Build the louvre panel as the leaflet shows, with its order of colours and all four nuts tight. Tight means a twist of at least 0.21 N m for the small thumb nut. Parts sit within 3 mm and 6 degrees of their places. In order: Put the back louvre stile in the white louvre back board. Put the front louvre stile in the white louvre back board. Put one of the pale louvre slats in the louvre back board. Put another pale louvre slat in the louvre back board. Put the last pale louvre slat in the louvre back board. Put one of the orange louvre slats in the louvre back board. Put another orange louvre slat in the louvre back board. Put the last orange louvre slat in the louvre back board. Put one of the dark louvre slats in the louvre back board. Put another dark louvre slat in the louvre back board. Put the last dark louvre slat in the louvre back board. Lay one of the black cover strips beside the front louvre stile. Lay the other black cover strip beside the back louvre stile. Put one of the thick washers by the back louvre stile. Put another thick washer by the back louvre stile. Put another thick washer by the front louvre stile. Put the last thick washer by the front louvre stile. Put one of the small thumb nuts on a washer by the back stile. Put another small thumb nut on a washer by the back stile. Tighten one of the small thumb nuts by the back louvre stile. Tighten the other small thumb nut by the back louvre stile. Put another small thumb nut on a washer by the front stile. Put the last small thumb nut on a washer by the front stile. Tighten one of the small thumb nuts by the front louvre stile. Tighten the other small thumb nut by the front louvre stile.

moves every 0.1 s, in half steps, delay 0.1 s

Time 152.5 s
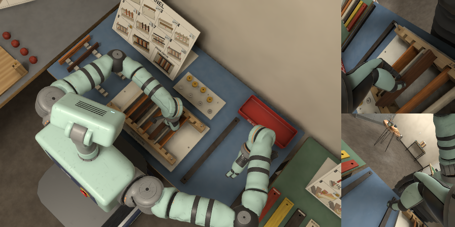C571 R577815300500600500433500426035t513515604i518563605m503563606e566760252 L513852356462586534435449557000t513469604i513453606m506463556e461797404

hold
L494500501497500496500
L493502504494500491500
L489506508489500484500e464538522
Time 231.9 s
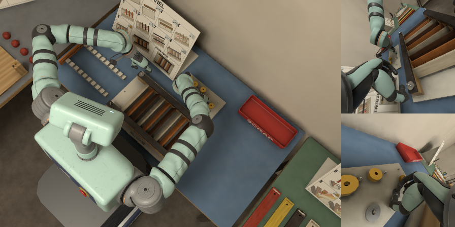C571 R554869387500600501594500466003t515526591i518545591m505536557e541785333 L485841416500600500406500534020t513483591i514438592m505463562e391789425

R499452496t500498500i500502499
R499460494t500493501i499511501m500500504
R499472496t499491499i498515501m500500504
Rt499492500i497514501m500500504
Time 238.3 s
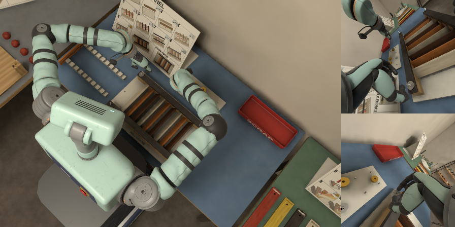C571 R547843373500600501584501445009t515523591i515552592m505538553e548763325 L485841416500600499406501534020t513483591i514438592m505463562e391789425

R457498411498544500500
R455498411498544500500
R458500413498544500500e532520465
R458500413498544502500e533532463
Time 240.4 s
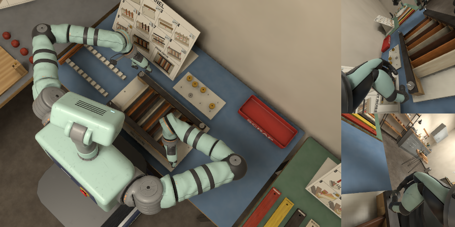C571 R519848317500600500503500400009t515523591i515552592m505538553e567783296 L485841416500600500406500534020t513483591i514438592m505463562e391789425

R500512498
R500516498
R500518498t500507498i501493497
R500510498t500502499i500498499
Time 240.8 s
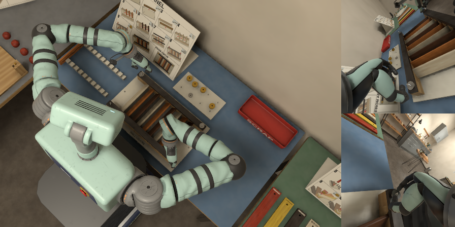C571 R519852317500600500503500400009t515523591i515553592m505538553e567785297 L485841416500600500406500534020t513483591i514438592m505463562e391789425

R500502498500500500500t500499500i500501500
Rt500498500i500502500
Rt500497500i500502500
Rt500496500i500505500m500500501
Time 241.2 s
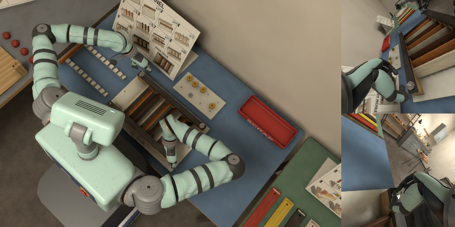C571 R519853317500600500503500400011t514522591i515554592m505538553e567786297 L485841416500600500406500534020t513483591i514438592m505463562e391789425

Rt499494501i499508500m500499504
Rt499496500m500498506
Rm500499506
Rt500500499m500500505
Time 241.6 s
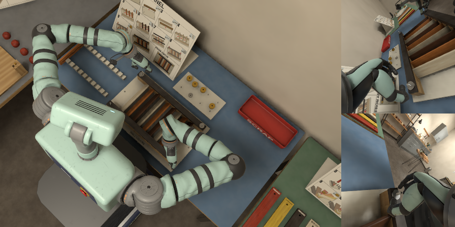C571 R519853317500600500503500400019t514517591i514561592m505537558e567786297 L485841416500600500406500534020t513483591i514438592m505463562e391789425

hold
Rm500500502
hold
hold
Rm500500501
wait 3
R500488498 L509492494
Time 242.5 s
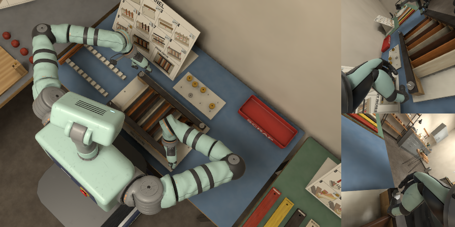C571 R519853317500600500503500400020t514517591i514562592m505537562e567786297 L485841416500600500406500534020t513483591i514438592m505463562e391789425

R500474498 L522488489502500500500
R500458498 L547490482
R500448498e503476493 L572494475
R500456498 L588496470
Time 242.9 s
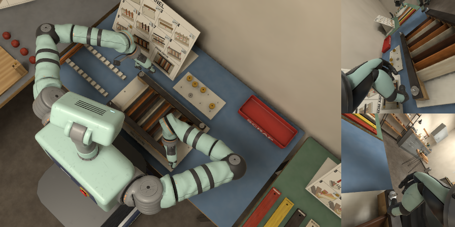C571 R518848317500600500503500400020t514517591i514562592m505537562e567783297 L491840414500600500406500534020t513483591i514438592m505463562e397789426

R499470496 L595496464
R500484498 L595496464
R500494498 L595496466
L595496466
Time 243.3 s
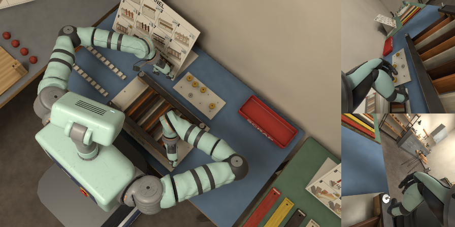C571 R519841317500600500503500400020t514517591i514562592m505537562e568779296 L511840407500600500406500534020t513483591i514438592m505463562e418793426

L595496464
L591504467
L584516471
L563536477
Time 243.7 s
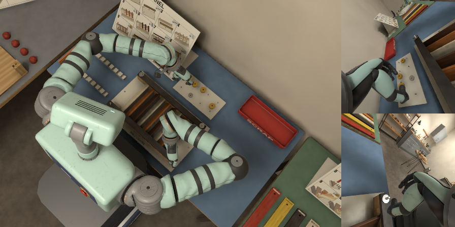C571 R519841317500600500503500400020t514517591i514562592m505537562e568779296 L532841400499600500406499534020t513483591i514438592m505463562e439794419

L540556484
L519566492
L504566497
L498556498
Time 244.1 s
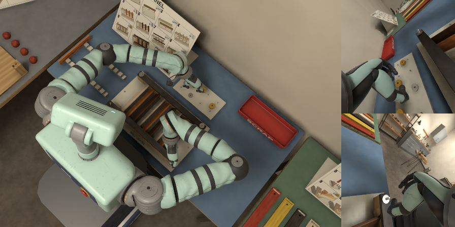C571 R519841317500600500503500400020t514517591i514562592m505537562e568779296 L543852397500600500406500534020t513483591i514438592m505463562e449801412

L496538501
L496518501
hold
hold
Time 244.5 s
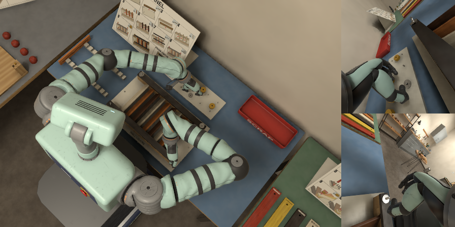C571 R519841317500600500503500400020t514517591i514562592m505537562e568779296 L543861397500600500406500534020t513483591i514438592m505463562e449807410

L498496498
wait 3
R496496501 L496496501
hold
hold
